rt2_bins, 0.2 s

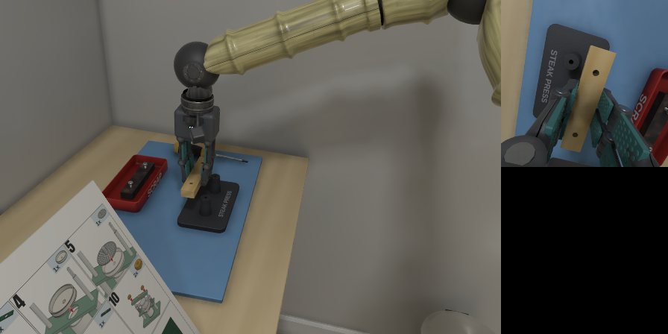R 765 -385 895, 0 1 -100, 95 32 0, 27. Base. Camera 346 209 1360, 38 -76 -53, -88 -48 7

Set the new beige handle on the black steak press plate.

0 116 124 127 128 128 129 252 128 128 128
